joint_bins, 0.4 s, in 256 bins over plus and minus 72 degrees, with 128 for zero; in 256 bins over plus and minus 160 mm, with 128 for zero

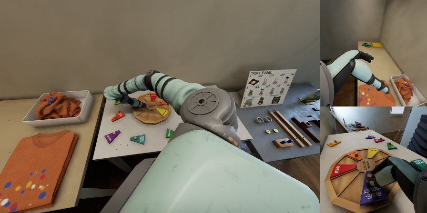R joints 63 41 -85 57 130 -139 -77, 438 -391 55, 4 -67 -74, -99 6 -11, 3, tips 13 27 105, 13 49 106, 5 37 55. L joints 92 88 -44 124 -139 103 -83, 465 240 559, 59 -52 -61, -63 -77 5, 81, tips 13 10 103, 18 -89 104, 3 -89 105. Torso joints 329. Base. Head -54 50. Camera 63 -62 633, 34 -52 -78, -81 -58 4

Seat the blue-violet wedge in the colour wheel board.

126 129 129 131 124 130 126 0 128 128 128 128 128 128 128 128 128 128 128 128 128 128 128 128 255 128 128 128 128 128 128 128 128 128 128 128 128 128 128 128
